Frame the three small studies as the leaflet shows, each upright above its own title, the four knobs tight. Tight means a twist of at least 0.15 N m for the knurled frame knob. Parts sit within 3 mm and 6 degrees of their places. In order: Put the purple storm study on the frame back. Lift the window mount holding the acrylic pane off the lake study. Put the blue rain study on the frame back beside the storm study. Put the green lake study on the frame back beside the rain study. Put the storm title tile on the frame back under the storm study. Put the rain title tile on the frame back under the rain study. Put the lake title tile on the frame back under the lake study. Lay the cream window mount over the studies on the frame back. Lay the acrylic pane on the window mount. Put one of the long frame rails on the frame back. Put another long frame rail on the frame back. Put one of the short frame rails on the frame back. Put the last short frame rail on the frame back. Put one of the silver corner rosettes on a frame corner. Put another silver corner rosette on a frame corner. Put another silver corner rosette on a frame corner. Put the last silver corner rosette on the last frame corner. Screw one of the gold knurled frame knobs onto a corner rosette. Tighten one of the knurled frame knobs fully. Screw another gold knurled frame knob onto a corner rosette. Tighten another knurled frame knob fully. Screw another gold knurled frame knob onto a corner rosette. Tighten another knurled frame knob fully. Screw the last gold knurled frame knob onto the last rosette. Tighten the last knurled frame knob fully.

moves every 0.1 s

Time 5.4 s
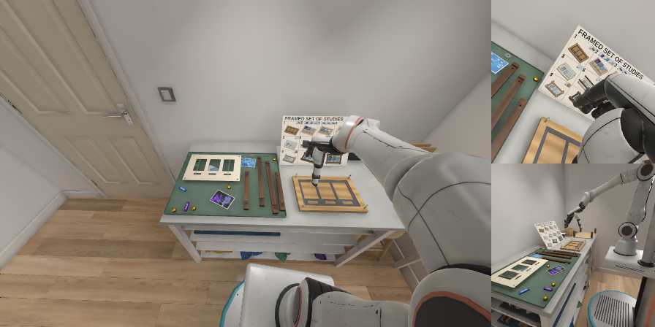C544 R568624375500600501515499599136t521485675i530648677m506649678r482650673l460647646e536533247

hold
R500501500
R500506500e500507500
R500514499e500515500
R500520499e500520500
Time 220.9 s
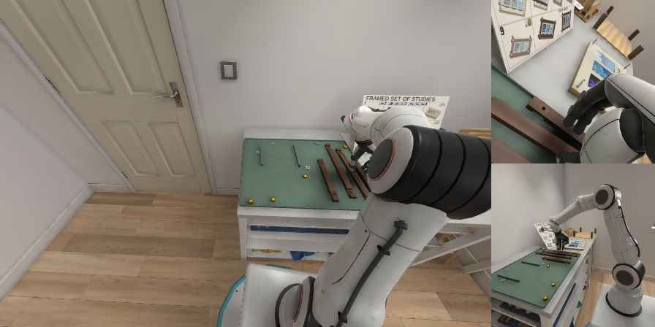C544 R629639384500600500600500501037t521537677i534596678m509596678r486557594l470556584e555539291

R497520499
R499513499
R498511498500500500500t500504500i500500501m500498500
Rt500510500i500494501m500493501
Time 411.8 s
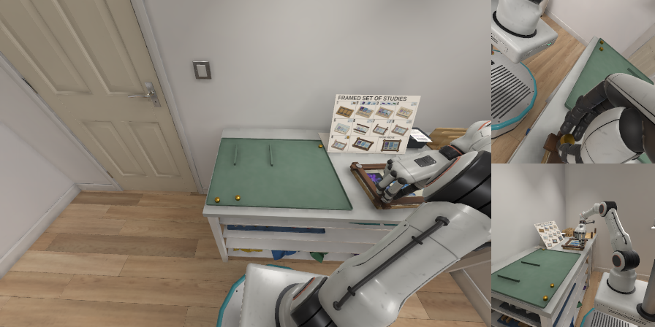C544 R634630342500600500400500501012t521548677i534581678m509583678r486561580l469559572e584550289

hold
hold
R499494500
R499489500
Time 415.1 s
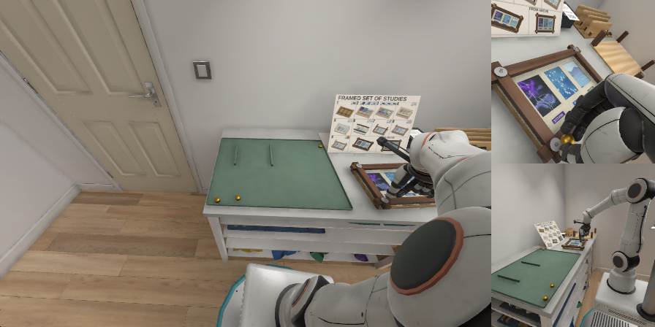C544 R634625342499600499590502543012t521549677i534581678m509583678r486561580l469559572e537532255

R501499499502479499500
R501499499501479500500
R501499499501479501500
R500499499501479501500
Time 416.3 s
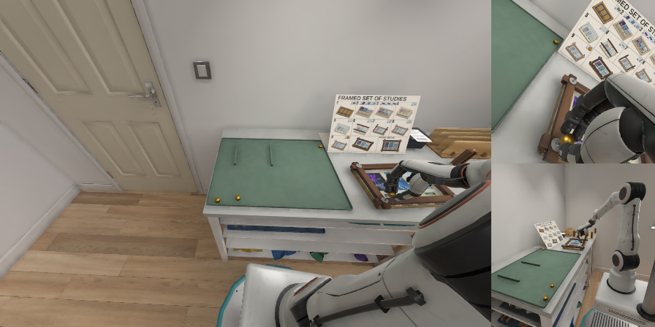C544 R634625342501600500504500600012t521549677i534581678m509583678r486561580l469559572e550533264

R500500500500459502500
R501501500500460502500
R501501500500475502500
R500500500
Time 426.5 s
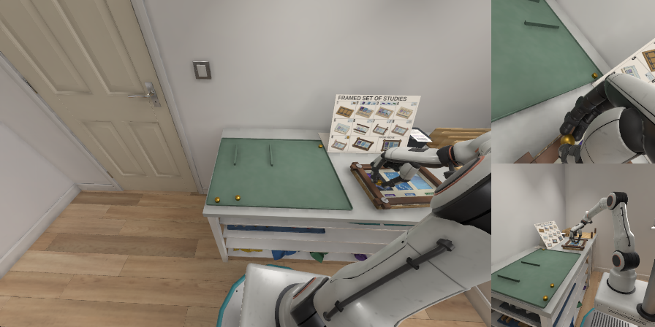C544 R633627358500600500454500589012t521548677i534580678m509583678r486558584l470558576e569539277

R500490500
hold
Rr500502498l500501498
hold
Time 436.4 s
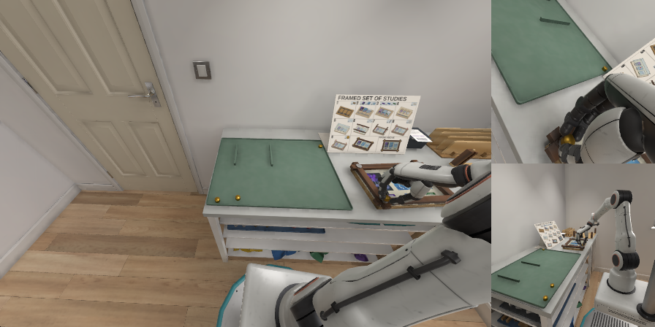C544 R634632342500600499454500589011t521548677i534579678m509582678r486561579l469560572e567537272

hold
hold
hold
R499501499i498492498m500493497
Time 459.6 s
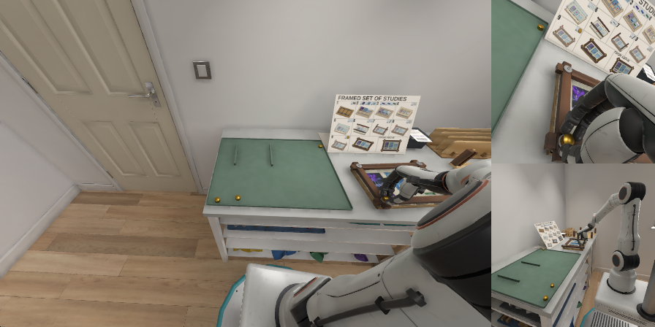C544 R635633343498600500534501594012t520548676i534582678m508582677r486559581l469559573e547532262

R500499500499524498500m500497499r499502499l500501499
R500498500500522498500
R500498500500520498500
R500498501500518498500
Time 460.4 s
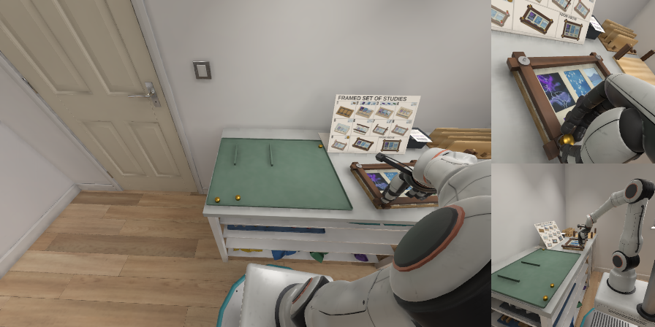C544 R635633343499600500582501557012t520548676i534582678m508582677r485560580l469560572e539532257

R500498501500520499500
R500498501499520499500
R500498501499520499500
R500498501499521499500
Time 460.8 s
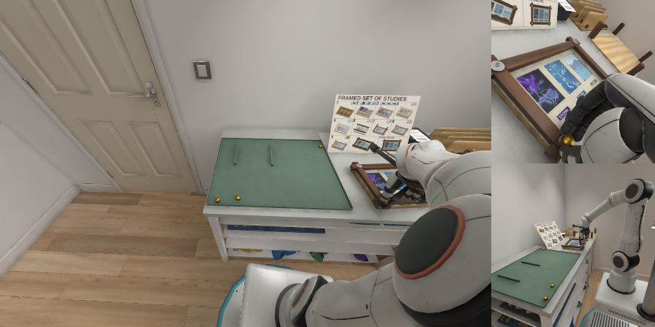C544 R635633343500600500596500529012t520548676i533581678m508582677r485560580l469560572e540532258

R501498501499528500500
R501498501499537500500
R501499500499543499500
R501499500499547499500
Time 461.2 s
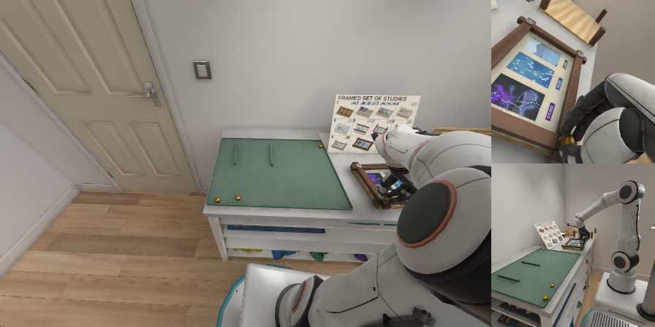C544 R635633343500600501597500478012t520548676i533581678m508582677r485560580l469560572e546533267

R501499500498550500500
R501500500498552501500
R500503499498554501500t502506499i500499500m501500500l501499501
R500504499498554501500t501501500i501502501r500500502l501499502
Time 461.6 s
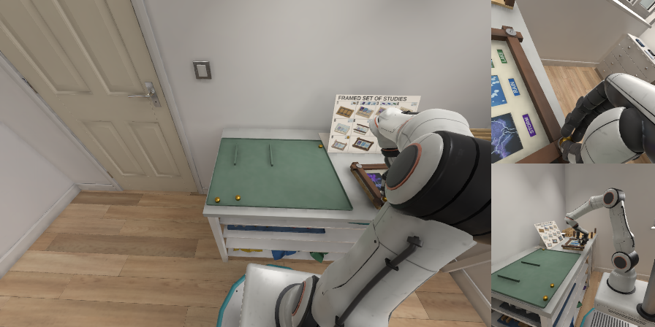C544 R635632343501600501563500422004t521553675i532576676m508581677r485560580l469560572e558538286

R500504499499555501500r500499503l501498503
R500505498500555502500r500499504l501499503
R499505498500555502500l501499503
R499505499500555502500
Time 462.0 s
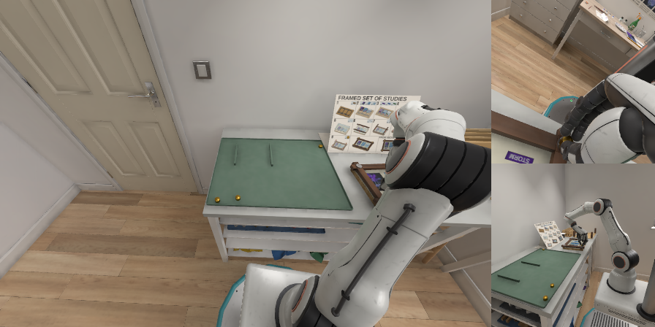C544 R635632343502600500475500403006t521553675i533578677m509582677r486559584l469558576e573549299

R499505499500553501500r500500501
R499505499500551501500
R499505499501549501500
R499504499502546501500
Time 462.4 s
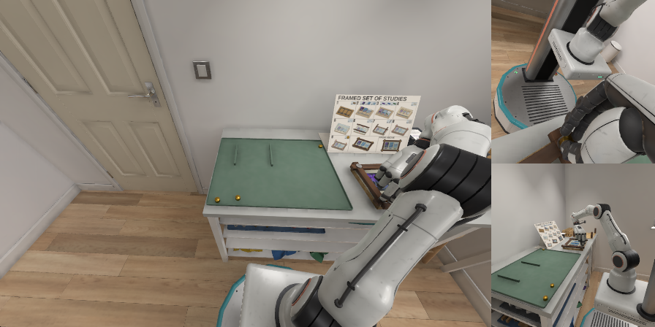C544 R635632343502600498420500441006t521554675i533579677m509583677r486559585l469557577e584555298

R499504499502544501500
R499504499502537501500
R499504500502521501500
hold
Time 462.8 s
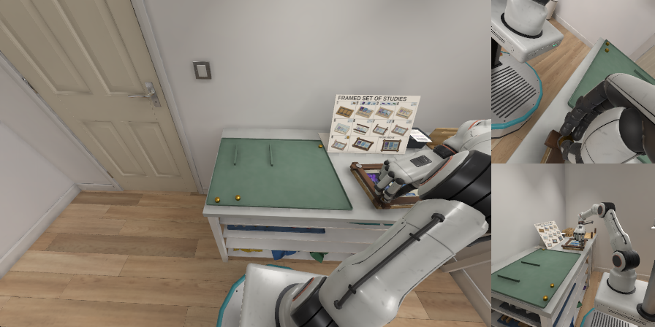C544 R635632343501600498400501497006t521554675i533579677m509583677r486559585l469557577e585552292

hold
Rt500500501i499499500
Rt500500501i500499500m500499500
R499504500t500499500i500501500m500501500
hold
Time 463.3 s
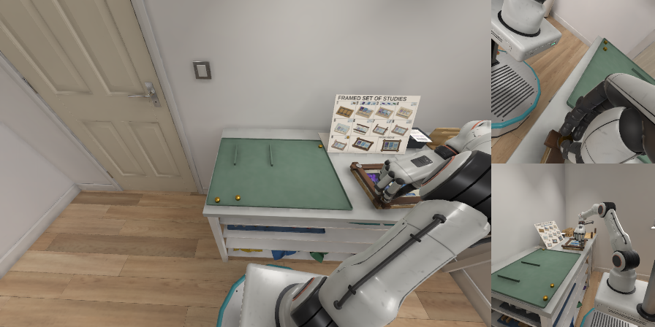C544 R635632343501600499400501497006t521554675i533579677m509583677r486559585l469557577e585552291

Rt500497500i500502500m500502500
Rt500496500i500503500m500503500
Rt500494500i500505500m500505500
Rt500490502i500510501m500506501r500500503l500499502
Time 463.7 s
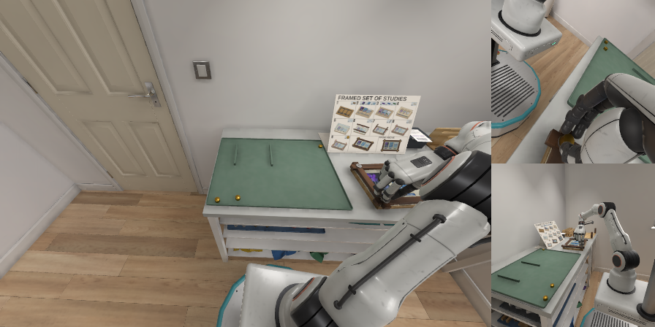C544 R635633343501600499400501497015t521549675i534584677m509588677r486559585l469557577e585552291

Rt500489502i500510501m500503501r500497505l501498504
Ri500506501r500497505l501498504
Rt500498501i500501500r500498504l501499504
Rt500502500i500499500r500500503
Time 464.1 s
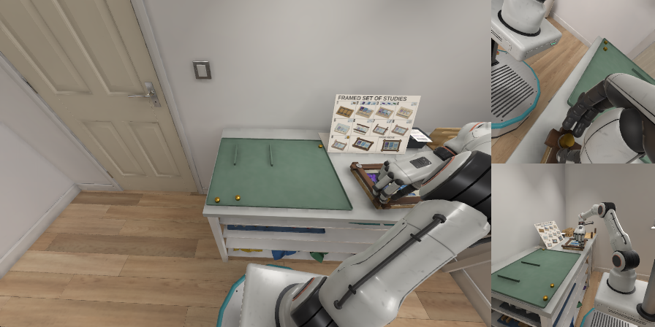C544 R635633343500600499400500497029t521540676i534592678m509590678r486556591l470555582e585552291

R498501500l500500502
R498501500500487500500i500499500r500501502l500500502
R498500499500470500500
R498499500500460501500
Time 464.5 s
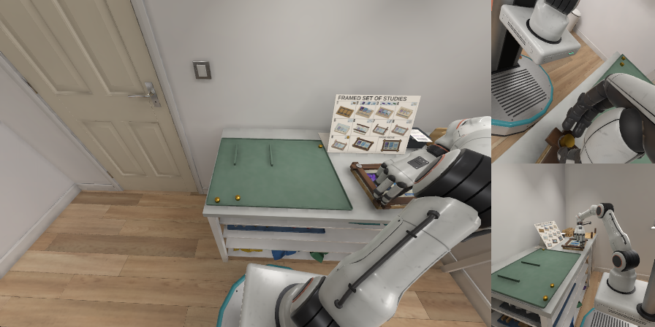C544 R634634343500600500405500469026t521543676i534590678m509590678r486557594l469555585e585553294

R499499501499456501500
R500500501499454500500
R499500500499450500500
R499499500498447500500
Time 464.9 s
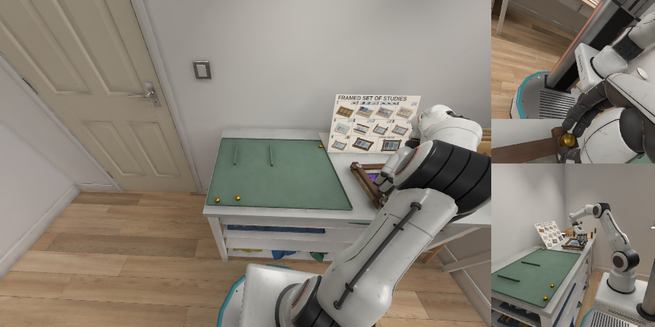C544 R634634343500600501449501414026t521543676i534590678m509590678r486557594l469555585e580553300

R499498500498445500500
R499498500499444500500
R498498500499446500500
R498498500499446499500
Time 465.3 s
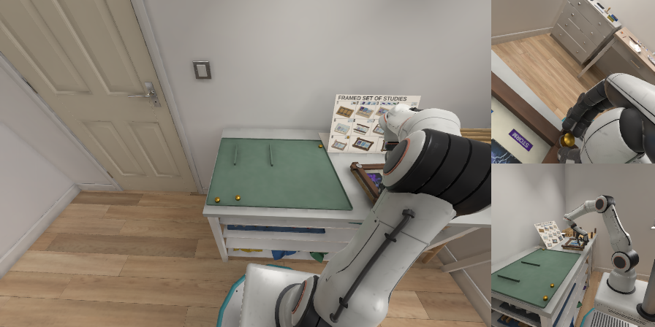C544 R635634343499600499528500404026t521543676i534590678m509590678r486557594l469555585e566544294

R499498500500446499500
R499497500500445500500
R498497499500447500500
R498498499501449500500
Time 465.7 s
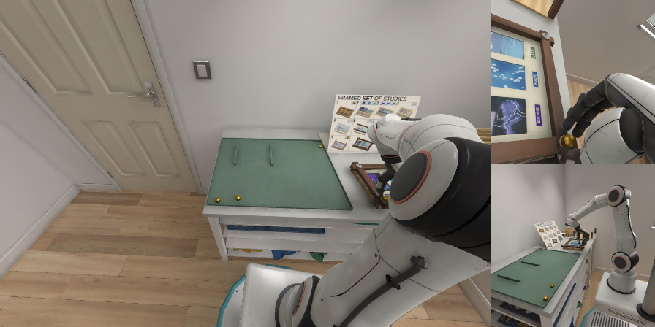C544 R635634343499600498589500454026t521543676i534590678m509590678r486557594l469555585e552535277

R498499499502451500500
R498498499502453500500
R499498499502458500500
R500498499502467499500
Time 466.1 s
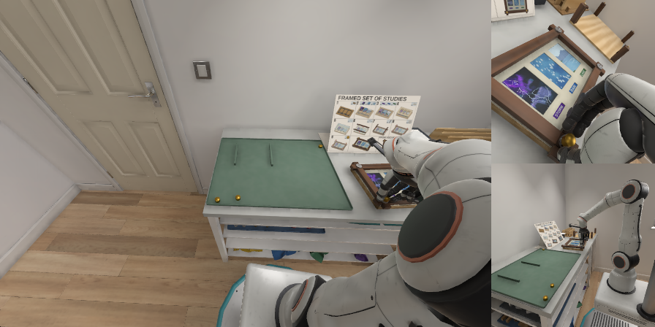C544 R634634343499600498599502512026t521543676i534590678m509590678r486557594l469555585e542532262

R500498499502475499500
R499499499501479500500
R500499499501480500500
R501499499501480500500
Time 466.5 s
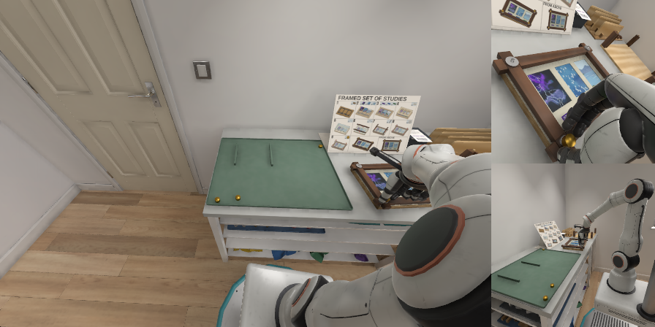C544 R634634343500600498587501549026t521543676i534590678m509590678r486557594l469555585e539532258

R500499499501481500500
R500499499501482500500
R500499499501482501500
R501499499501482501500
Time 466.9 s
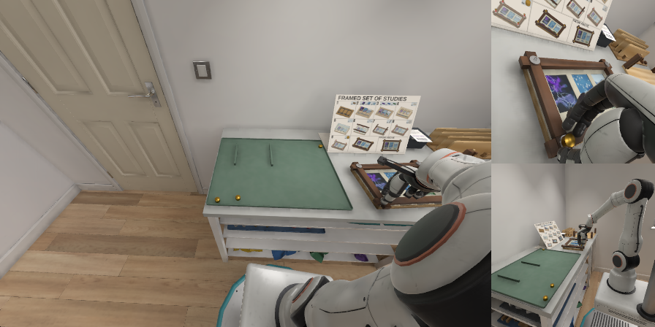C544 R634634343500600498570501571026t521543676i534590678m509590678r486557594l469555585e539532258

R501499499501482501500
R500500499501481501500
R500500499501479501500
R500500500501477501500
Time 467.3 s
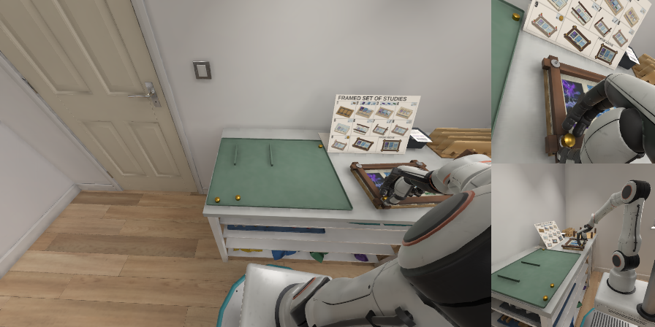C544 R634634343500600498546501589026t521543676i534590678m509590678r486557594l469555585e543532260

R500499500501475501500
R500499500501475501500
R500500500501471501500
R500501499501465502500
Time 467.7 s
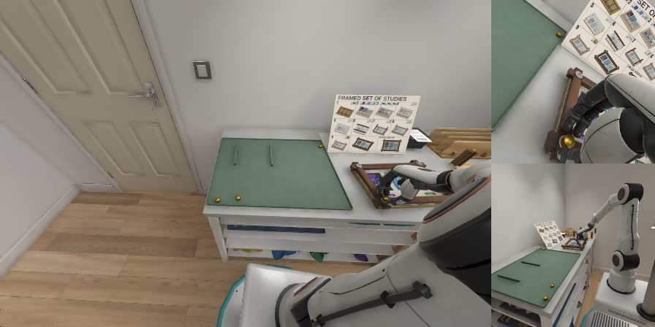C544 R634633343501600499505501600026t521543676i534590678m509590678r486557594l469555585e551533265

R501500499500460502500
R501500499500455502500
R500500500500452502500
R500501500499467502500
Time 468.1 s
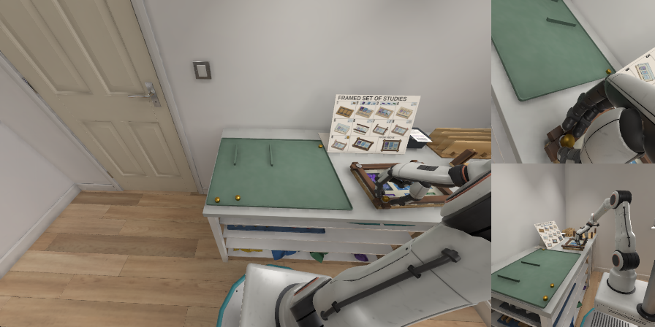C544 R634633343502600500449501586026t521543676i534590678m509590678r486557594l469555585e568538273

R500500500499487502500
hold
hold
R499500500i500498500m500498500
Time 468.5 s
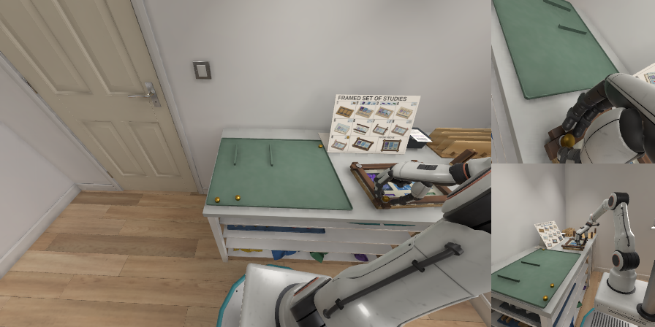C544 R634634343500600500439501579026t521543676i534590678m509590678r486557594l469555585e572540275

Rt500504500i500495500m500494500
Ri500495500
Rt500504500i500495500m500494500
Rt500499500i500495500m500494500
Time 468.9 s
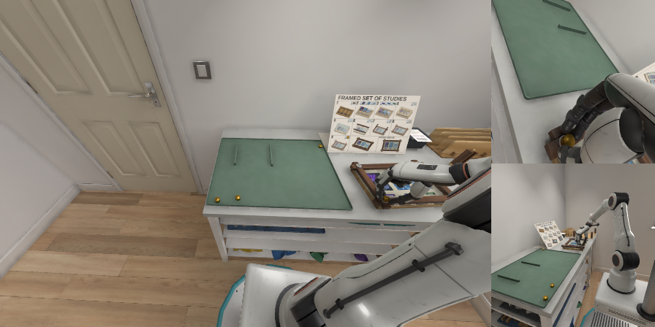C544 R634634343500600499439501579017t521546677i534584678m509583678r486557594l469555585e572540275

Ri500495500m500498500
Ri500494500m499500499
Ri500494500
Rt500503500i500498499m500496499
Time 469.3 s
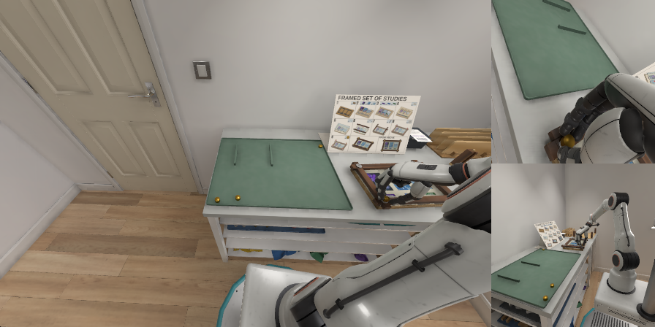C544 R634634343500600500439500580015t521544676i534579679m509583678r486557594l469555585e572540275

Rt501507499i499498498m500494499r500500497l501501497
R500499499500501500500t501506499m500495499r500500496l501501496
R500499499500517500500t501506498i499497498r500500496
R500499500500538499500t500507498i499496499m500495498r500500496l501501496
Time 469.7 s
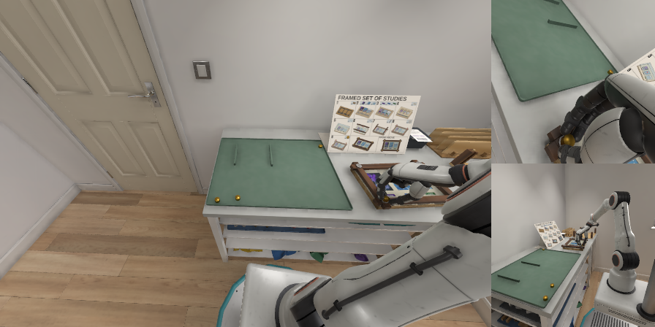C544 R634634343499600499454501589013t522546676i534580678m509581678r486557590l470556581e570539274

R499498499500546499500t500507498r500500496
R499498499501544498500t500508498i499495499m500494497r500501496l501501497
R499499499501540498500t501510498i499495498m499493497r500501496l500501497
R499498499501534498500r500501496l500501497
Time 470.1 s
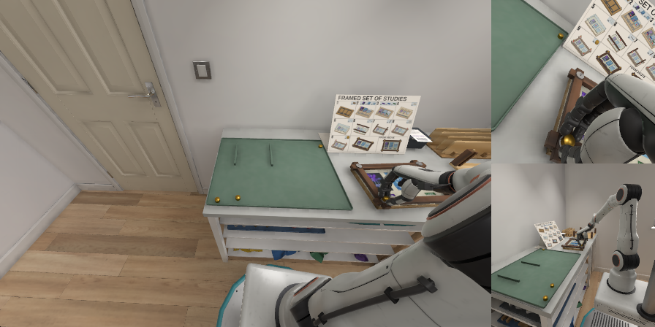C544 R635634343498600499516501599012t521547676i534579678m509581678r486558585l470558576e553533265

R499498499500528498500r500501496l500501497
R499498499500525498500r499501496l500501497
R499498499500525498500r499501497
R499498500500523498500
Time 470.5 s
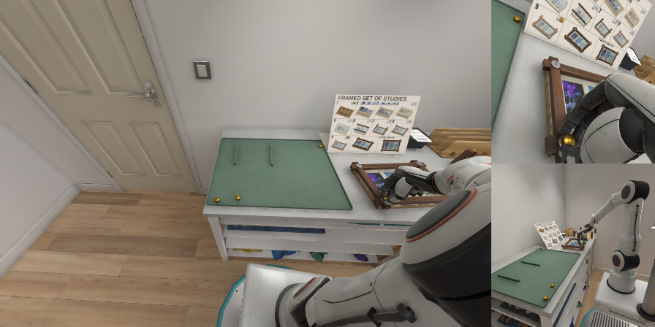C544 R635634343499600500548501588012t521547676i534580678m508581679r486559581l469559573e543532261

R499498500499520498500t501508497m500492496r500502499l500501499
R499498500499519499500
R499498500500518499500
R498498500500518499500
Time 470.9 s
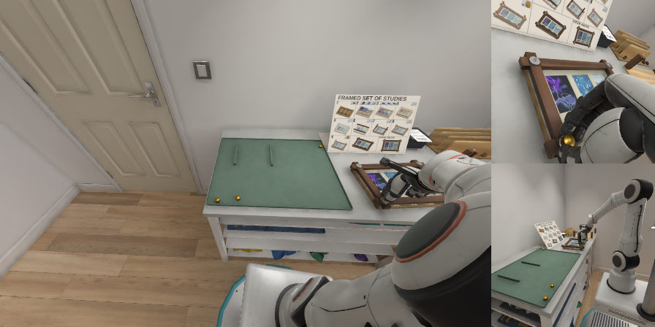C544 R635634343499600500574501567012t521547676i534580678m509581678r486560580l469560572e540532258

R498498500500518499500
R498498500499519499500
R498498500499520499500
R499498500499520499500
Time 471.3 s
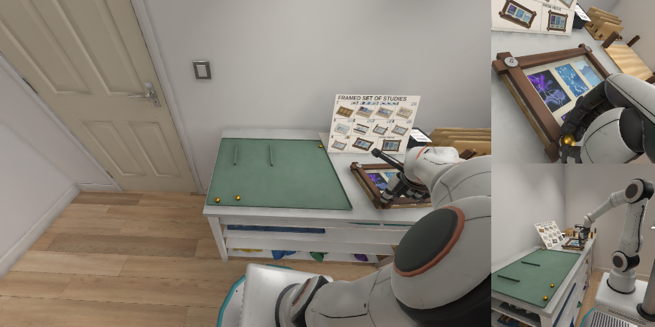C544 R634634343499600500589501546012t521547676i534580678m509582678r486560580l469560572e539532257

R499498501499521499500
R498498501499521499500
R499498500499525499500
R499497500499533499500
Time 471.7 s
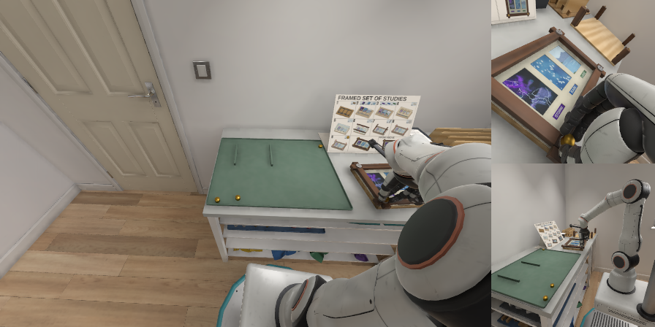C544 R635634343500600500600500508012t521547676i534580678m509582678r486560580l469560572e541532260

R499497501499541499500
R499498501499546499500
R499498501499549500500
R500498500499551500500
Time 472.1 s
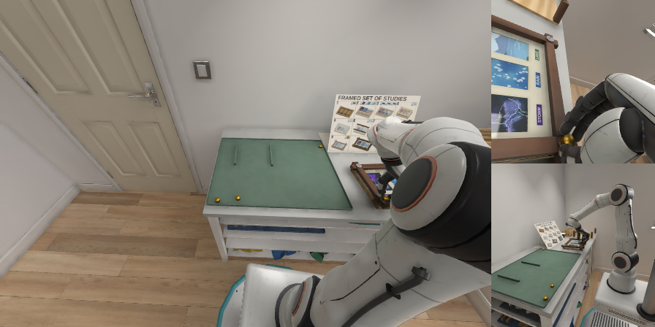C544 R634634343500600501581500442012t521547676i534580678m509582678r486560580l469560572e550534274

R500498500499553500500
R500498500499554500500
R500499500499555500500
R500499500499555501500
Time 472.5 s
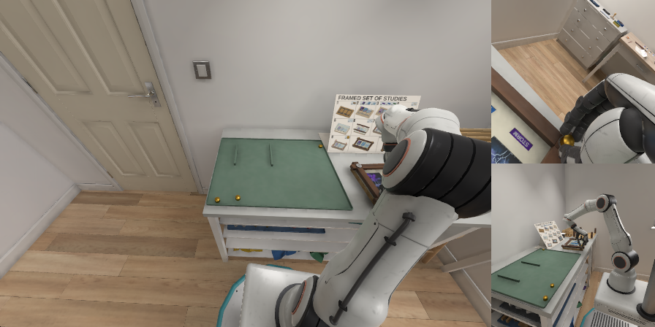C544 R634634343501600500514500401012t521547676i534580678m509581678r486560580l469560572e564543293

R499499500500555501500
R499499499500555501500i499496499m499491496
R499499499500554500500
R500499499501552500500
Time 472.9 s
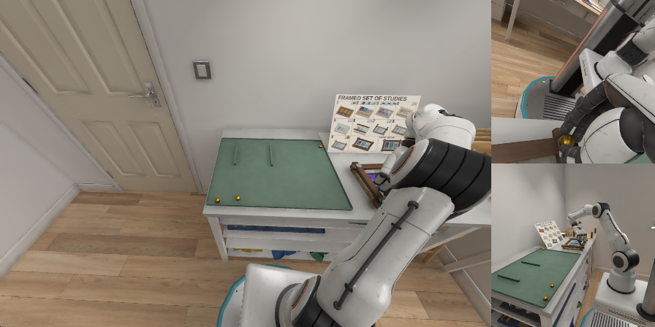C544 R634634343501600499437500422012t521547676i534580678m508580678r486560580l469560572e578553300

R500499499501550500500
R500499499501547501500
R500499499502544500500
R500499499502541500500
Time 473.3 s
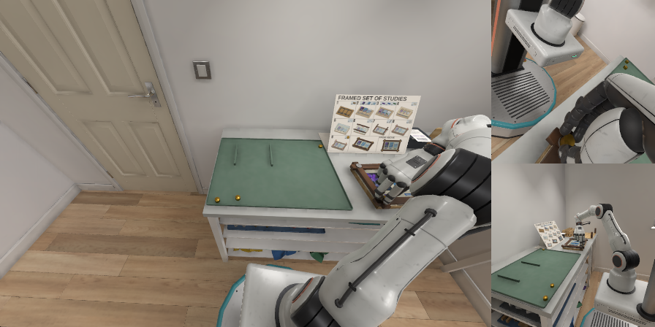C544 R634634343500600498402500480012t521547676i534580678m508580678r486560580l469560572e586554295

R500498499502528500500
R500498499502511500500
hold
hold
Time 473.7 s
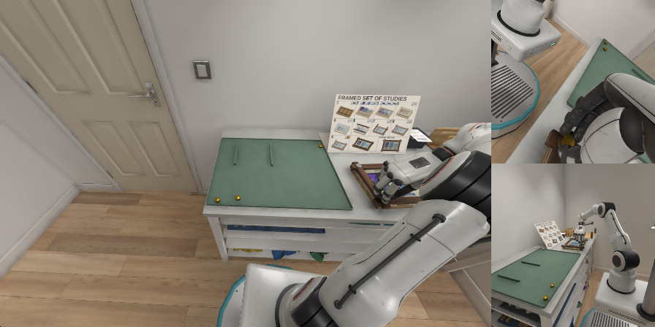C544 R634634343500600499400500497012t521547676i534580678m508580678r486560580l469560572e586552291

Rt500505499i499498499m500495498
Rt500501500i500499500m500499500
Rt500499500i500501500m500501500
Rt500499500i500501500m500501500
Rt500498500i500502500m500502500
Rt500497500i500502500m500502500
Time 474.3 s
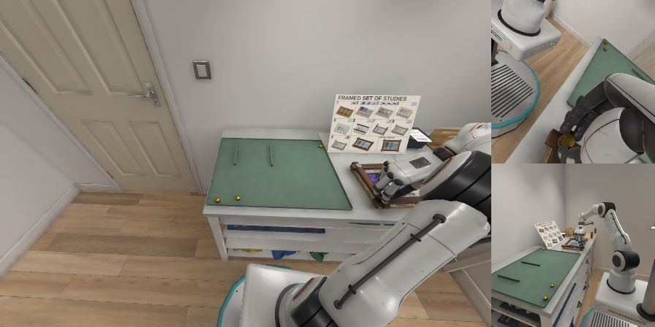C544 R634633343500600500400500497017t521545676i534582678m508583679r486560580l469560572e585552291

Rt500496500i500508499m500508499r500499502l501498503
Ri499508500m501508499r500499505l500498504
Rt500500501m501505499r500496507l501497508
Ri500502500r500498509l500499505
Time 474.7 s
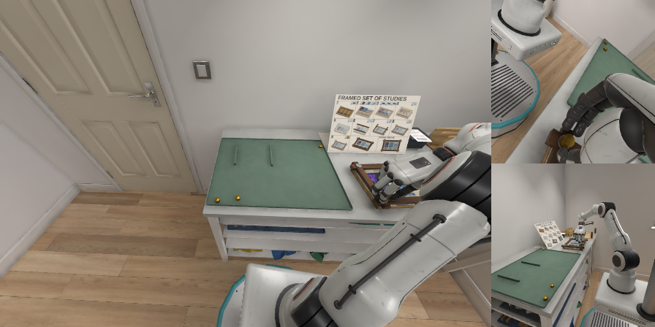C544 R634633343500600500400500497027t521542677i533590678m509591678r486557586l469557579e585552291

R499500500m500499500l500500504
Rr500501505l500500502
R500500499500494500500r500500503l501500502
R500499499500478500500l501500502
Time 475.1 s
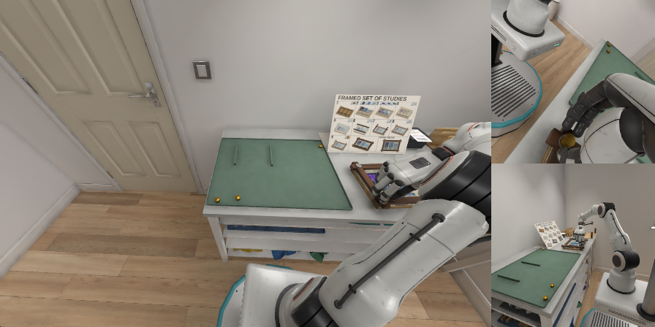C544 R635634343500600500401500489026t521543677i534590678m509590678r486557593l469557582e586552292

R499499500500464500500r500500501l501500502
R498500501499457500500r500500501l500499502
R498500500499454500500
R499500501498451500500l501499501
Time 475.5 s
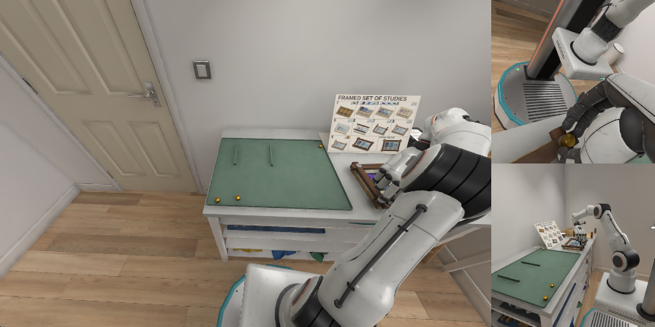C544 R635634343500600501428501431026t521543677i534590678m509590678r486557594l469556584e583554298

R499499500498448500500
R499499500498446500500
R499498500499445500500
R499497500499446500500
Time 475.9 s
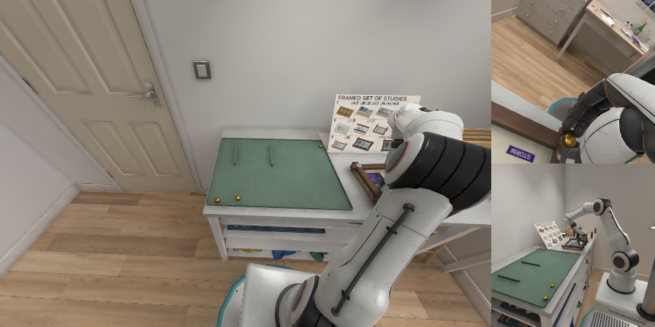C544 R635634343499600500500500400026t521543677i534590678m509590678r486557594l470556584e571548298

R498497500499446500500
R498498500500446499500
R498498500500445499500
R498498499500446500500
